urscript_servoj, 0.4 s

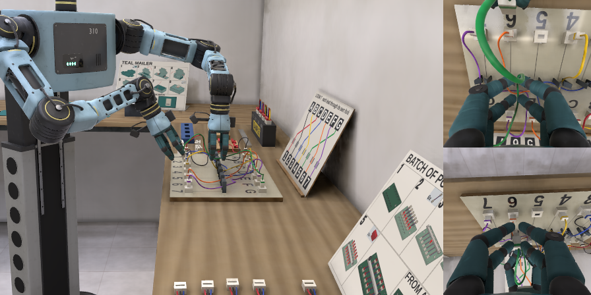R joints 44 5 -82 106 23 -83 -37, 355 148 116, 37 35 -86, -63 78 4, 4, tips 18 -10 131, 19 10 131, -19 13 132, -19 -13 132. L joints 70 57 -88 105 77 -78 0, 447 239 103, -1 -3 -100, -66 75 -1, 1, tips 18 7 130, 19 -10 130, -19 -8 130, -19 8 129. Torso joints 761. Base. Camera 1336 -1040 509, -55 80 -24, 82 57 3
servoj([0.7688, 0.0792, -1.4352, 1.8446, 0.3946, -1.4467, -0.6455]) # right
rq_move(246) # right
set_thumb([0.018, -0.010, 0.131]) # right
set_index([0.019, 0.010, 0.131]) # right
set_middle([-0.019, 0.013, 0.132]) # right
set_ring([-0.019, -0.013, 0.132]) # right
servoj([1.2245, 0.9937, -1.5412, 1.8285, 1.3424, -1.3550, -0.0013]) # left
rq_move(254) # left
set_thumb([0.018, 0.007, 0.130]) # left
set_index([0.019, -0.010, 0.130]) # left
set_middle([-0.019, -0.008, 0.130]) # left
set_ring([-0.019, 0.008, 0.129]) # left
set_torso([0.761])
set_base([0.000, 0.000, 0.0000])

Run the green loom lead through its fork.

servoj([0.7287, -0.1029, -1.5068, 1.6389, 0.3129, -1.3847, -0.5911]) # right
set_index([0.019, 0.009, 0.131]) # right
set_middle([-0.019, -0.024, 0.107]) # right
set_ring([-0.019, 0.024, 0.107]) # right
servoj([1.1823, 1.1265, -1.5533, 1.8819, 1.3040, -1.3056, -0.0803]) # left
rq_move(255) # left
set_thumb([0.018, 0.002, 0.128]) # left
set_index([0.019, -0.001, 0.127]) # left
set_middle([-0.019, -0.002, 0.127]) # left
set_ring([-0.019, 0.002, 0.127]) # left
set_base([0.000, 0.000, -0.0002])
